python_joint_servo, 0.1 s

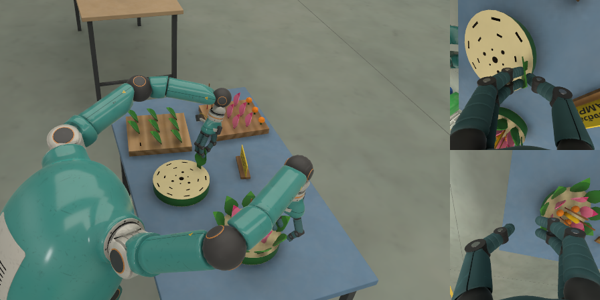R joints 15 132 21 91 129 -91 -71, 458 -401 1027, 0 -1 -100, 0 100 -1, 34, tips 0 -26 146, 12 25 147, -12 25 147. L joints 127 47 -99 61 -55 95 46, 574 142 867, -34 -5 -94, 93 14 -34, 0, tips 0 8 145, 12 -9 146, -12 -9 146. Torso joints 352. Base. Camera -245 -919 2024, 50 57 -65, 79 -61 8
right.servo_j([0.268, 2.306, 0.365, 1.590, 2.243, -1.591, -1.240])
right.gripper.move(0.034)
right.move_thumb(0.000, -0.026, 0.146)
right.move_index(0.012, 0.025, 0.147)
right.move_middle(-0.012, 0.025, 0.147)
left.servo_j([2.225, 0.826, -1.723, 1.060, -0.958, 1.660, 0.800])
left.gripper.move(0.000)
left.move_thumb(0.000, 0.008, 0.145)
left.move_index(0.012, -0.009, 0.146)
left.move_middle(-0.012, -0.009, 0.146)
torso.move(0.352)
base.move(0.000, 0.000, 0.000)

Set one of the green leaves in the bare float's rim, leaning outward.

right.gripper.move(0.033)
left.servo_j([2.226, 0.826, -1.723, 1.062, -0.959, 1.658, 0.801])
left.move_thumb(0.000, -0.002, 0.141)
left.move_index(0.012, -0.001, 0.143)
left.move_middle(-0.012, 0.000, 0.143)
